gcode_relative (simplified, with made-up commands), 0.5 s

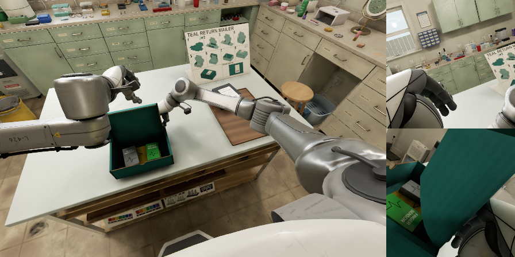R 646 -23 855, 2 20 -98, 5 98 20, 30, tips 15 28 134, 26 74 136, 7 74 135, -11 44 71. L 596 9 1107, 32 -35 -88, -94 -2 -33, 45, tips 14 -20 134, 24 -81 136, 7 -81 136, -12 -81 131. Base. Head -19 51. Camera 129 -25 1451, 59 -20 -78, -32 -95 0

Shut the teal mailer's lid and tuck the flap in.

T1 G91 G1 X0.0 Y0.0 Z0.0 A0.0 B0.0 C0.0 S29.9
T2 G91 G1 X39.2 Y11.9 Z-29.3 A-4.6 B27.1 C-3.2 S47.3
